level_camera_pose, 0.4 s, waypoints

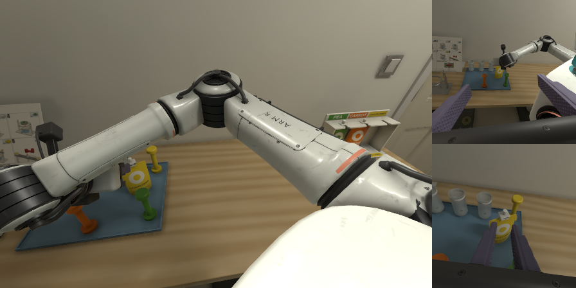R -258 327 338, -9 60 80, 99 0 12, 27. L -253 46 -216, 1 34 94, 97 -25 7, 128. Base. Head -43 36. Camera 1371, 0 59 81, 100 0 0
R435582334491560580599500512027 L437512196501534594597475507128 B500500500 E500500

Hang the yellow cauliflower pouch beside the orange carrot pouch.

R433587353491559580599500512027
